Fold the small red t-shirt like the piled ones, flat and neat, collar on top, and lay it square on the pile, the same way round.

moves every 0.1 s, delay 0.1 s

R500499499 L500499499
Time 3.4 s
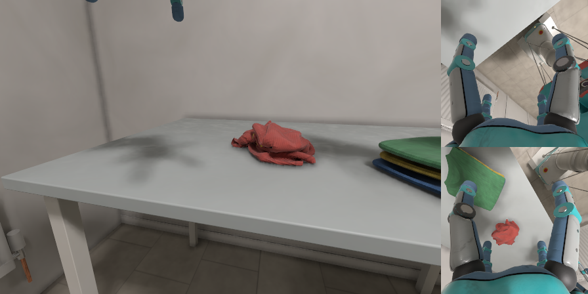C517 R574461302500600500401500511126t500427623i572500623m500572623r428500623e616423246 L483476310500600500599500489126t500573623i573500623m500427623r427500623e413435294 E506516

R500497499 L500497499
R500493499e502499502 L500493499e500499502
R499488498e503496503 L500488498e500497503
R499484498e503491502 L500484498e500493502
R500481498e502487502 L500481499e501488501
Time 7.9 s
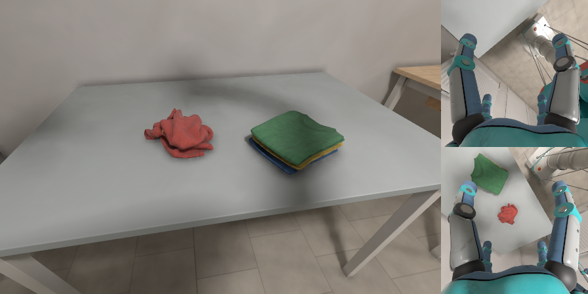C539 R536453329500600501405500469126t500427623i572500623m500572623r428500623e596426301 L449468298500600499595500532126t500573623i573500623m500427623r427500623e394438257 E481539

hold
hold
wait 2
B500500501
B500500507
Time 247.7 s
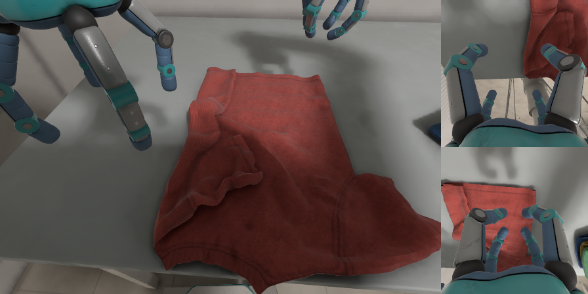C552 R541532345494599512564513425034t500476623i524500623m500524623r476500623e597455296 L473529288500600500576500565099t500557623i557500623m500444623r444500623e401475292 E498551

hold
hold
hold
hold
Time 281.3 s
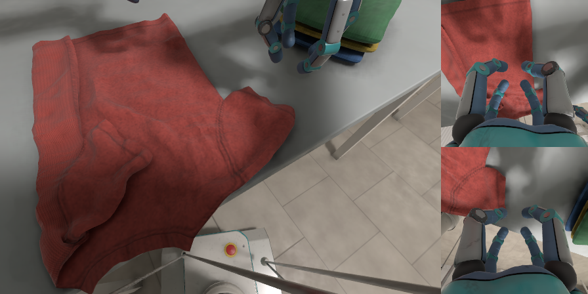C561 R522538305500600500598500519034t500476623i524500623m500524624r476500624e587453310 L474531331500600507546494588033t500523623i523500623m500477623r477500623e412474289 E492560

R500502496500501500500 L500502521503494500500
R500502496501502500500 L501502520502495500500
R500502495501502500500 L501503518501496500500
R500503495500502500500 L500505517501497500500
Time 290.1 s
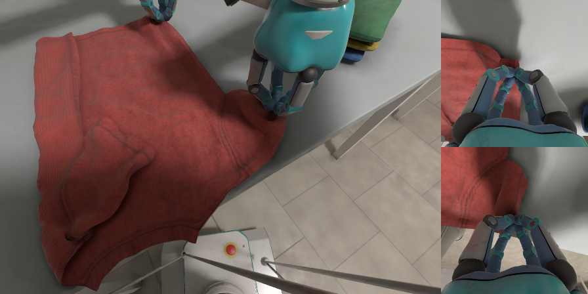C561 R518550295500600500600500510000t500491623i506500624m500504624r494500622e579462311 L471550351501600504527496596001t500507624i508500623m500492623r492500624e431482290 E492560

R486486492502505496500 L492493495505500492500
R487486492502505496500 L493493495505500491500
R488486493502505497500 L494492496505501492500
R487486493502505497500 L494493495505501492500
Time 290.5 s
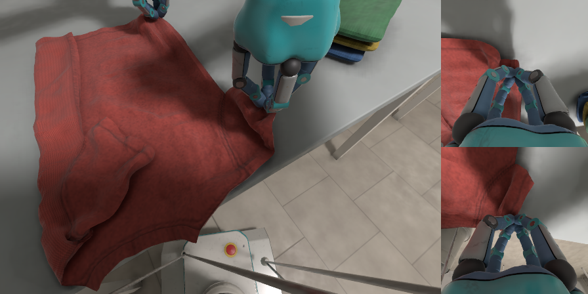C561 R513545292505600503600495502000t500491623i506500624m500504624r494500622e571460312 L469548350512599510526487596001t500507624i508500623m500492623r492500624e417483289 E492560

R487486492502505496500 L494493495505500492500
R487486492503505496500 L493493495505500492500
R487486492503505496500 L493493495505500492500
R487486493502505496500 L494493496505500492500
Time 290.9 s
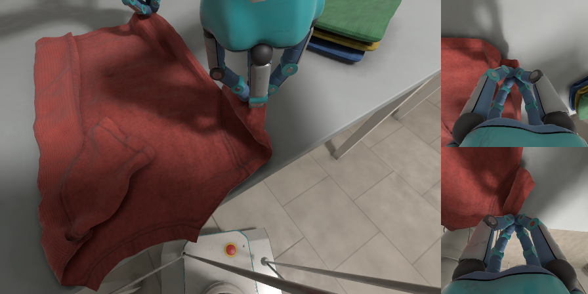C561 R508540290510599505599490496000t500491623i506500624m500504624r494500622e562457312 L467546348521596517525478594001t500507624i508500623m500492623r492500624e406485285 E492560

R487487493502505497500 L494493496505500492500
R487486493502505497500 L494493495505500492500
R488486493502505496500 L494493495505500491500
R487486492502505496500 L494493495505501492500
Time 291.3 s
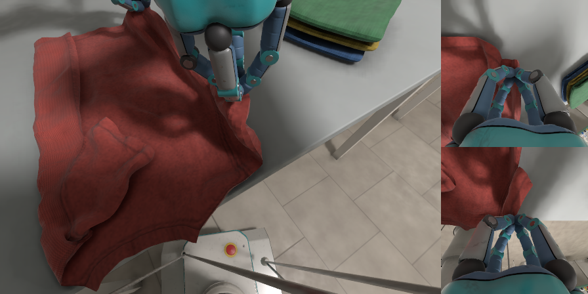C561 R502534287517598507598485487000t500491623i506500624m500504624r494500622e554454310 L464543347534591525521467592001t500507624i508500623m500492623r492500624e397487280 E492560

R487487492503505497500 L493493496505501492500
R488487493503505497500 L493493496505500492500
R487486493502506496500 L494493495505500492500
R488487493502505496500 L495494495505500493500
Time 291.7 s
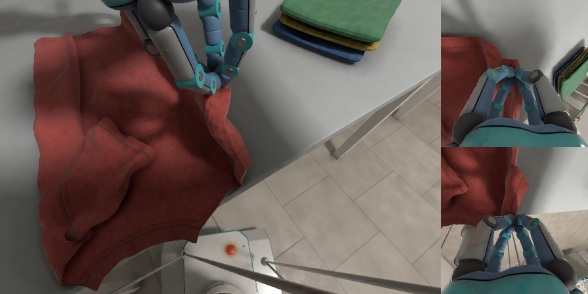C561 R497529284522597509596480479000t500492623i506500624m500505624r494500622e545451308 L461540345545584531517458589001t500507624i508500623m500492623r492500624e389489275 E492560

R493492495501503498500 L496496497504500495500
R498496498
hold
hold
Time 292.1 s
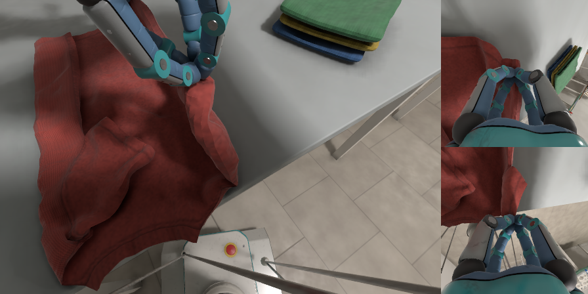C561 R494525282526596509594477474000t500492623i506500624m500505624r494500622e541450306 L460539344551578535513452587001t500507624i508500623m500492623r492500624e385491271 E492560

hold
hold
hold
R501499499 L502498500 B500500501
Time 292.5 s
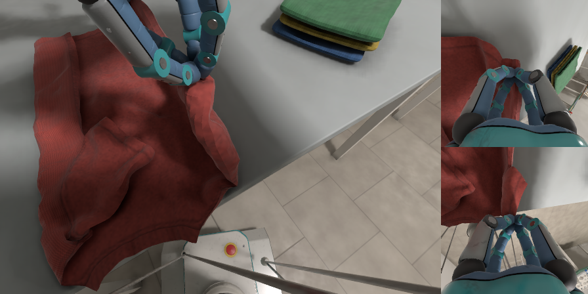C561 R494525282526596509594477474000t500492623i506500624m500505624r494500622e541450306 L460539344551578535513452587001t500507624i508500623m500492623r492500624e385491271 E492560

B500500503
R501499500 L502499500500501500500 B500500506
R501499500500501500500 L502499500 B500500509
R502499499 L503498499 B500500511
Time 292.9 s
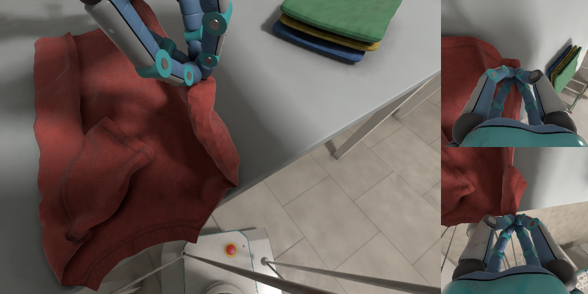C561 R494525282526596509594477474000t500492623i506500624m500505624r494500622e541450306 L460539345551578535514452587001t500507624i508500623m500492623r492500624e385491271 E492560

R503498498501501500500 L504498500500501500500 B500501513
R503498499501502500500 L506499501 B500501515
R504499500500502500500 L508499502500502500500 B500502516
R505499500500503500500 L511499502500503500500 B500502516
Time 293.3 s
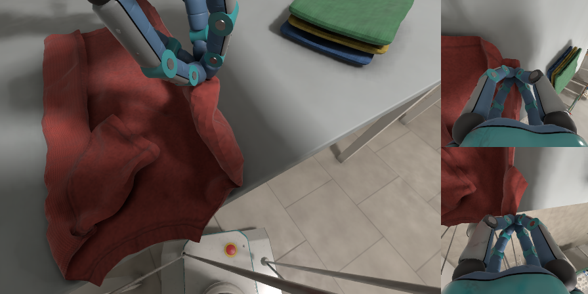C561 R495525282526596509593477472000t500492623i506500624m500505624r494500622e541449306 L462539345552579534515453587001t500507624i508500623m500492623r492500624e387491272 E492560

R506499499500503500500 L513498503500503501500 B500503517
R507499499500503500500 L514498503500503501500 B500504518
R507499499500504500500 L514498503501503500500 B500505519
R507498499500504500500 L515499503501504500500 B500505521
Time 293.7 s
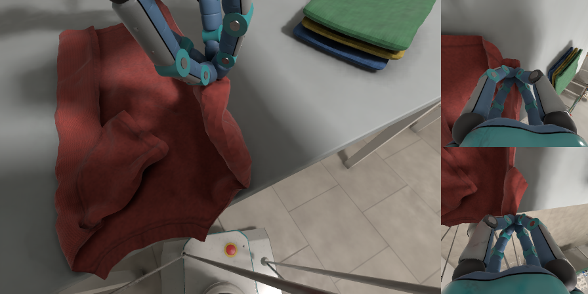C561 R497525282527596508592477468000t500492623i506500624m500505624r494500622e544449307 L468539347553579532519453586001t500507624i508500623m500492623r492500624e391491275 E492560

R507498499500504500500 L516499503500504500500 B500506522
R508499499500504500500 L517498503500504500500 B500507522
R509499499500504500500 L519498503500504500500 B499508522
R509499499500505500500 L520499503500504500500 B498509522
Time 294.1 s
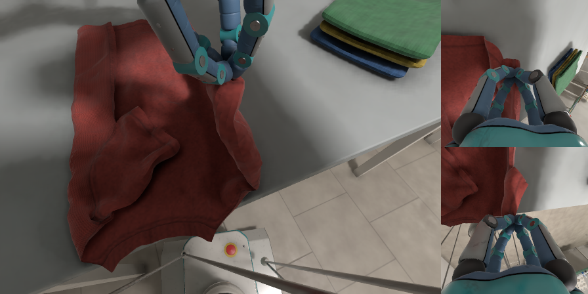C561 R501525282527596506590477462000t500492623i506500624m500505624r494500622e547449308 L475539348555579529524453585001t500507624i508500623m500493623r492500624e397491279 E492560

R509498498500505500500 L520498502500505500500 B498510524
R509498498500504499500 L519498502501505500500 B498511525
R509499499500505499500 L519499502501504500500 B498512524
R510499498500505500500 L520499502500504500500 B498513524
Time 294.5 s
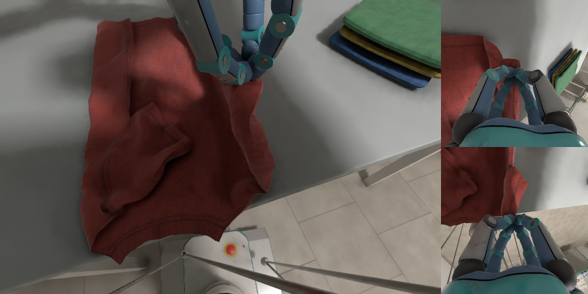C561 R504525282527596504587477457000t500492623i506500624m500505624r494500622e550449309 L483539349556579525530452583001t500507624i508500623m500493623r492500624e405491282 E492560

R509499497500505500500 L520498501500505500500 B498514524
R509499497500505500500 L521498500500505500500 B498515523
R509499497500505500500 L521498500500505500500 B498517523
R509498497500505500500 L521498500500505500500 B498518522
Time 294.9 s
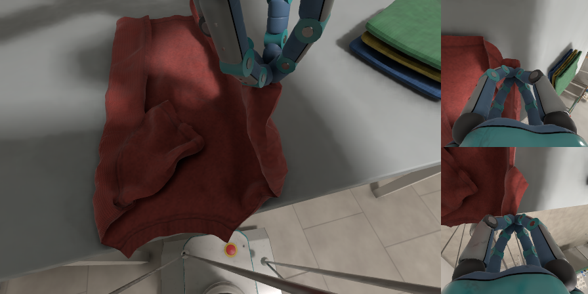C561 R508525281528596502583477450000t500492623i506500624m500505624r494500622e554449310 L492539350558579521536453581001t500507624i508500623m500493623r492500624e413491285 E492560

R509498497500504500500 L520498499500504500500 B497519522
R508499496500504500500 L518499498501504500500 B497520521
R507499496501504500500 L517498497501504500500 B498520524
R506499497500504500500 L515499499500504500500 B499521521
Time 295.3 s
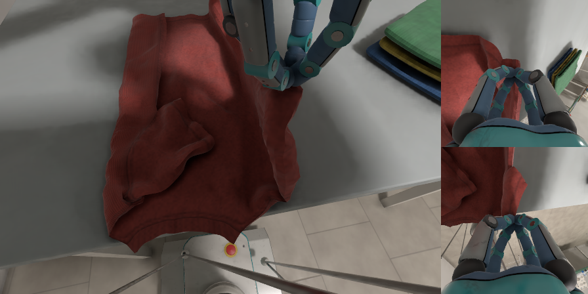C561 R512525280528596500581477445000t500492623i506500624m500505624r494500622e556448311 L500539350559579517540453578001t500507624i508500623m500493623r492500624e420491286 E492560

R507499498500504500500 L516499500500504500500 B499522516
R509498497500504500500 L519498498500504500500 B499523514
R508498495500504500500 L518497496500504500500 B499524515
R505498496500504500500 L513498497500503500500 B499524514
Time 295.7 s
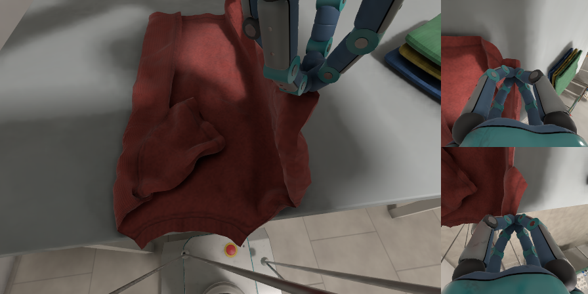C561 R515525279528596498577477440000t500492623i506500624m500505624r494500622e560448310 L508539349560579513546453575001t500507624i508500623m500493623r492500624e429490287 E492560

R504499497500503500500 L510499498501502500500 B499525513
R504499497500502500500 L509498498501502500500 B499525512
R503499497500502500500 L508498498500502500500 B500526510
R503498498 L508498498500502500500 B501526508
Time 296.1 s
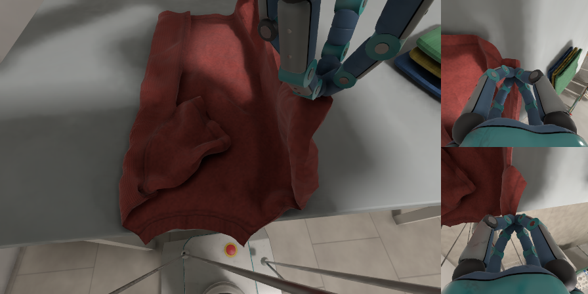C561 R517525278527596497574477437000t500492623i506500624m500505624r494500622e562448311 L513539349561579511549452573001t500507624i508500623m500493623r492500624e434489287 E492560

R503499499500502500500 L506499498 B501527504
R503499498 L507499498500502500500
R503498497500501500500 L507498497
R501498498500501500500
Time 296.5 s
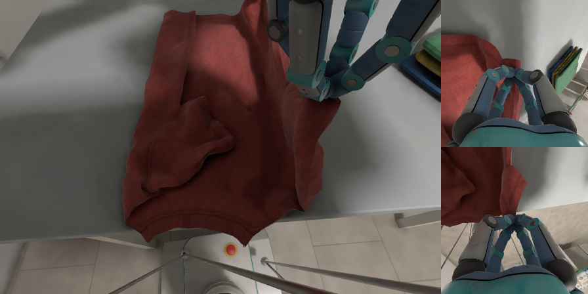C561 R519525278527596496572477435000t500492623i506500624m500505624r494500622e563448311 L516539348561579509551453572001t500507624i508500623m500493623r492500624e437489288 E492560

R500499500 L501499500m500536466
hold
hold
hold
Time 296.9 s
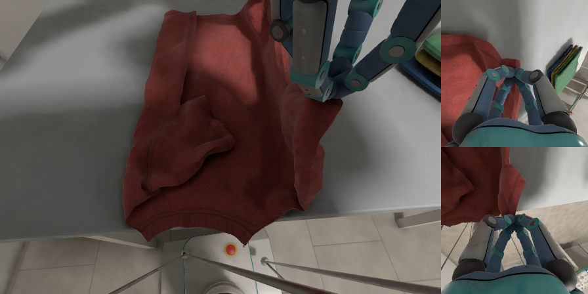C561 R519525278527596496572477434000t500492623i506500624m500505624r494500622e564448311 L517539348561579508551453572001t500507624i508500623m500493623r492500624e439488288 E492560

hold
B500500500
hold
R496499498500501499500 L497499499501500499500
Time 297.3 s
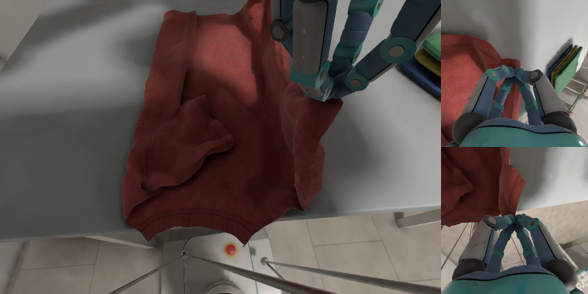C561 R519525278527596496572477434000t500492623i506500624m500505624r494500622e564448311 L517539348561579508551453572001t500507624i508500623m500493623r492500624e439488287 E492560

R490501499500504498500 L496500498501500497500
R485503500500506497500 L492502500501500495500
R483503499500506497500 L490501499502500494500
R483503499499505497500 L491501498502500494500
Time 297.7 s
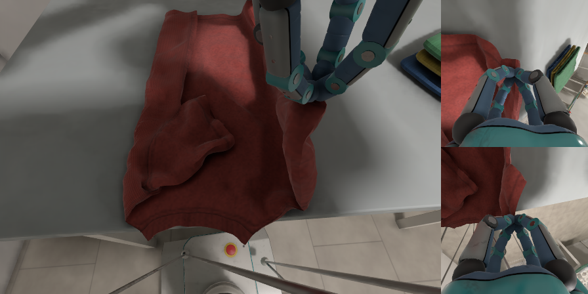C561 R515526278529595494568475431000t500492623i506500624m500505624r494500622e559449311 L515539348564576509549450571001t500507624i508500623m500493623r492500624e435490287 E492560

R484504499499505497500 L491502499502499495500
R485504499500505497500 L491502499502499495500
R485505499500506497500 L490502499502499495500
R485505500500506497500 L491502499502500495500
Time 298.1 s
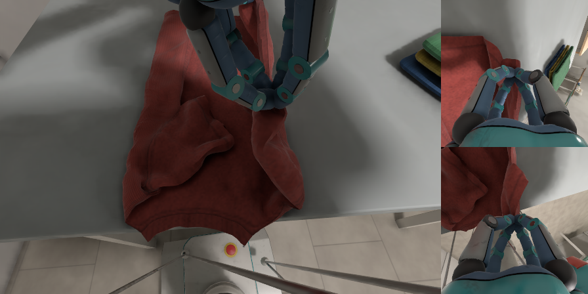C561 R508528277533594491561471426000t500492623i506500624m500505624r494500622e551452310 L511540348570570512544444570001t500507624i508500623m500493623r492500624e429495285 E492560

R486505500500505497500 L491502499502499495500
R487505499499504497500 L492502499502499495500
R487506499499504497500 L492503499501500495500
R487507499500504498500 L493503499501501496500
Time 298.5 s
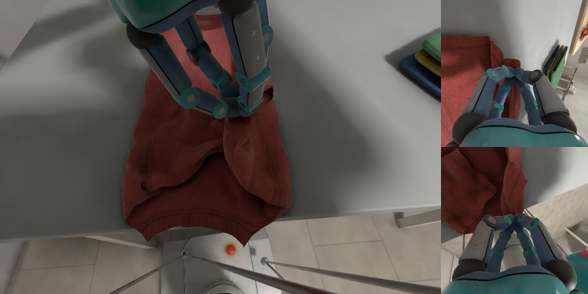C561 R502531278537592487554467422000t500492623i506500624m500505624r494500622e545456308 L508542348575565515539439569001t500507624i508500623m500493623r492500624e423499283 E492560

R488507500500504498500 L493504499501500496500
R488508500499504498500 L493503499501500496500
R488508499499504498500 L493503499501500496500
R489508499499504498500 L494503499501500497500
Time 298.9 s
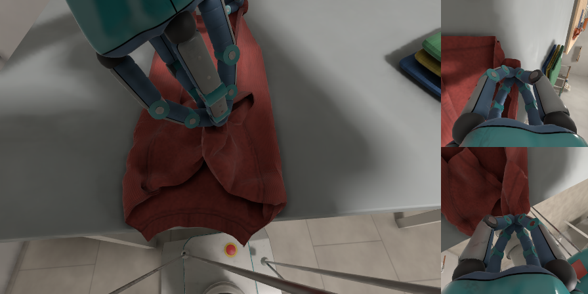C561 R497534278539590483548464420000t500492623i506500624m500505624r494500622e539459306 L505544348579559515535436568001t500507624i508500623m500493623r492500624e421503281 E492560

R490509499500504498500 L494505498500500497500
R490510499500504499500 L494504499500500496500
R490510500499504499500 L494504499501500496500
R490510500499504498500 L495504499501500496500
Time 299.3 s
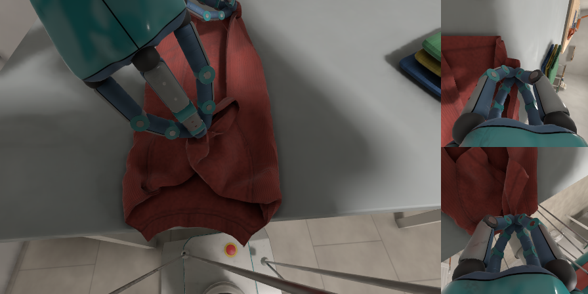C561 R492539278541589480541462417000t500492623i506500624m500505624r494500622e535464304 L502546348582555515532433567001t500507624i508500623m500493623r492500624e420506279 E492560

R490511499500504498500 L495504499501500496500
R493508499500503499500 L496503499
R497503499 L498501499
hold
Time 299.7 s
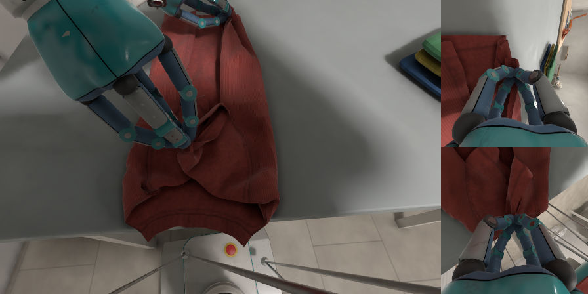C561 R488543278542588477536460416000t500492623i506500624m500505624r494500622e531468302 L500548348585551516529431567001t500507624i508500623m500493623r492500624e420508277 E492560

hold
hold
hold
R500499500500500499500
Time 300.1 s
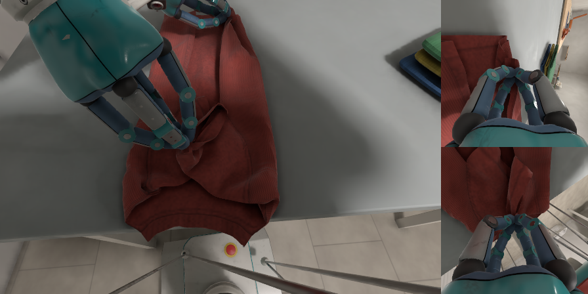C561 R488544278542588476536460416000t500492623i506500624m500505624r495500622e530468302 L500548348585551516529431567001t500507624i508500623m500493623r492500624e420509277 E492560

L501498499
hold
hold
L500498500
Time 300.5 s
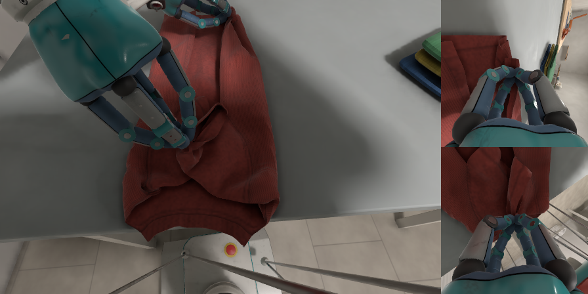C561 R488544278543587476536460416000t500492623i506500624m500505624r495500622e530469301 L500548348585551516529431567001t500507624i508500623m500493623r492500624e420508277 E492560

hold
hold
R499499499 L498498499500500499500
R497500499 L496499499
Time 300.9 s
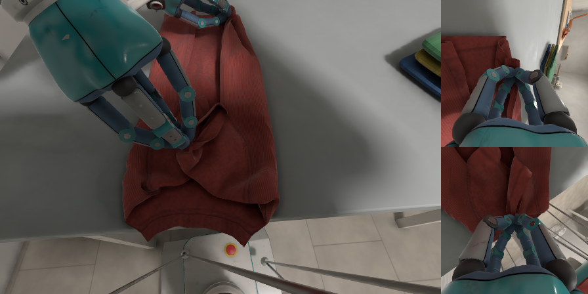C561 R488544278543587476536460416000t500492623i506500624m500505624r495500622e530469301 L500548348585551516529431567001t500507624i508500623m500493623r492500624e420508277 E492560

R496500499499500501500 L494499499500500499500
R496500500 L494499499
R496500500 L495499499499500499500
R496501500 L495499499
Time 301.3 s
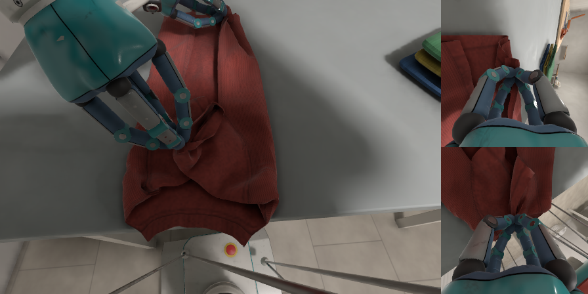C561 R487544278542587475536459416000t500492623i506500624m500505624r495500622e529469301 L498548348586549516528431567001t500507624i508500623m500493623r492500624e419509276 E492560

R496501500500501500500 L495499499
R496501500 L495499499500501499500
R496500499499500501500 L495499499
R496500499 L495499499
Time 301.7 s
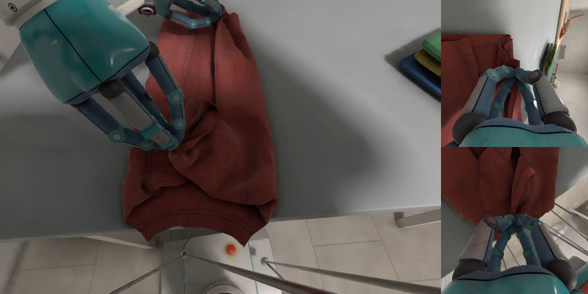C561 R485545278542587475535459416000t500492623i506500624m500505624r495500622e528470300 L495548348586548515527431567001t500507624i508500623m500493623r492500624e418509276 E492560

R496500500 L495499499
R496500500 L495499499499500499500
R496500500 L494499499
R496500499499501500500e499507498 L495499499
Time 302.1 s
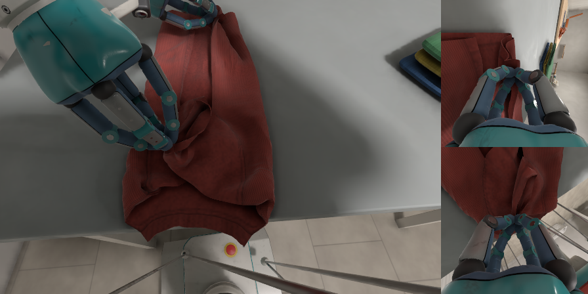C561 R483546278541587474536458416000t500492623i506500624m500505624r495500622e527471299 L493548348587548514527431568001t500507624i508500623m500493623r492500624e417509275 E492560

R498500499 L497499499
hold
hold
hold
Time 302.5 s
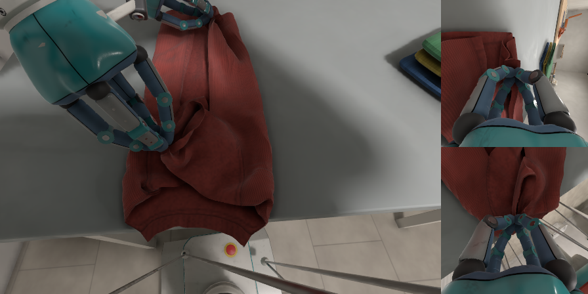C561 R482546278541587473535458417000t500492623i506500624m500505624r495500622e526473298 L492548348587547514526432568001t500507624i508500623m500493623r492500624e416510275 E492560

hold
L504494500500500502500
L508489499500500503500
L510488499501500504500
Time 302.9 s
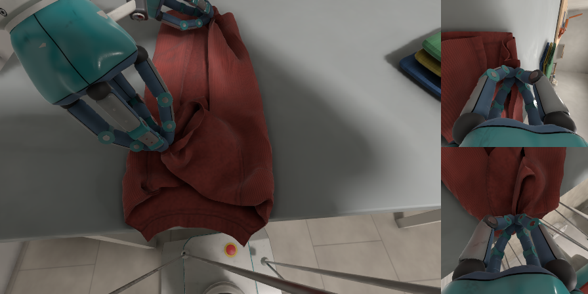C561 R482546278541587473535458417000t500492623i506500624m500505624r495500621e527473299 L492548348586548514527432568001t500507624i508500623m500493623r492500624e416509276 E492560

R501498500 L509490498501500505500
L509490498500499505500
R501499499 L510490499500499505500
R501499499 L510492499500500505500
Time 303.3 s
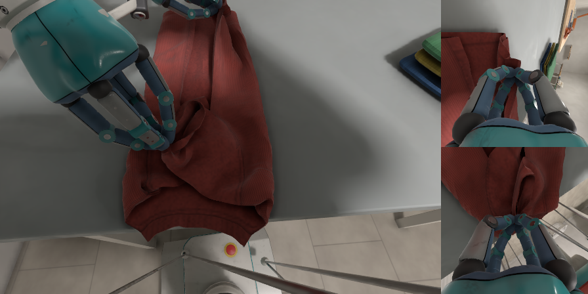C561 R482546279541587473535458417000t500492623i506500624m500505624r495500622e527473299 L496544348583554515531434568001t500507624i508500623m500493623r492500624e415506278 E492560

L510493499501500504500
R501498500 L510494499501499504500
R501498499 L510495499500499505500
L510495499500499505500
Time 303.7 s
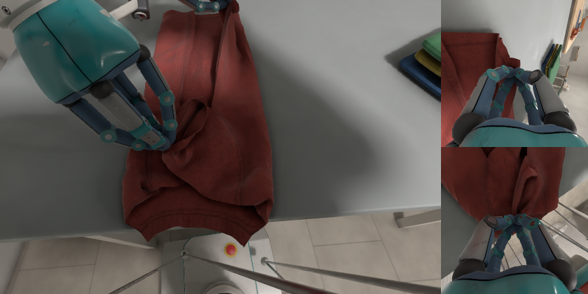C561 R483546279541587473535458417000t500492623i506500624m500505624r495500622e527473299 L501542348579560516535435568001t500507624i508500623m500493623r492500624e417502280 E492560

R501499499 L510496499501500505500
R501499500 L511496499501500505500
R502499500 L511496499500499505500
L510496499500499505500
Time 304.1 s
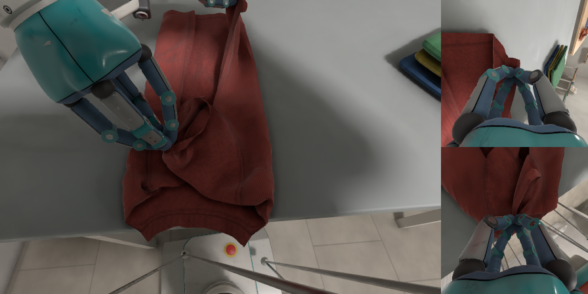C561 R483546279541587473535458417000t500492623i506500624m500505624r495500622e527473299 L505541347574565516540438568001t500507624i508500623m500493623r492500624e420499283 E492560

L510496499501500505500
R501498499 L511497499501500504500
L511498499501499504500
L506498499500499503500
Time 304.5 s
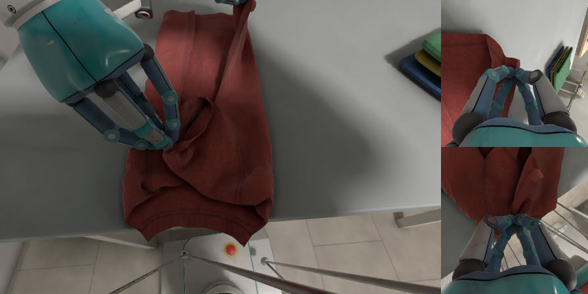C561 R483546279541587473535458417000t500492623i506500624m500505624r494500622e528472299 L509540347569570517543441568001t500507624i508500623m500493623r492500624e423495285 E492560

L502498499
hold
hold
hold
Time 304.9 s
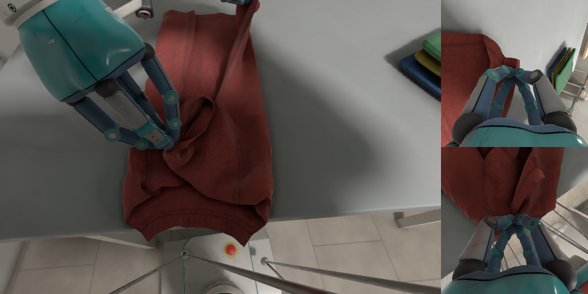C561 R483546279541587473535458417000t500492623i506500624m500505624r495500622e528472299 L511540347567572518544442568001t500507624i508500623m500493623r492500624e425494286 E492560

hold
hold
hold
hold
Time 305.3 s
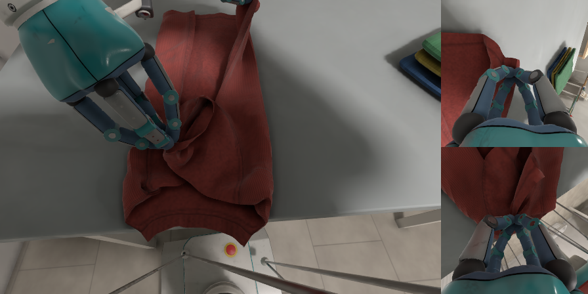C561 R483546279541587473535458417000t500492623i506500624m500505624r495500622e528472299 L511540347567572518544442568001t500507624i508500623m500493623r492500624e425494286 E492560

hold
hold
hold
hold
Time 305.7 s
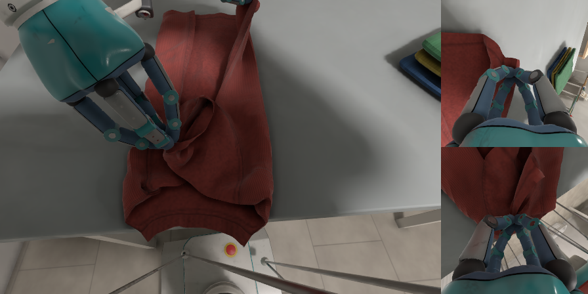C561 R483546279541587473535458417000t500492623i506500624m500505624r495500622e528472299 L511540347567572518544442568001t500507624i508500623m500493623r492500624e425494286 E492560

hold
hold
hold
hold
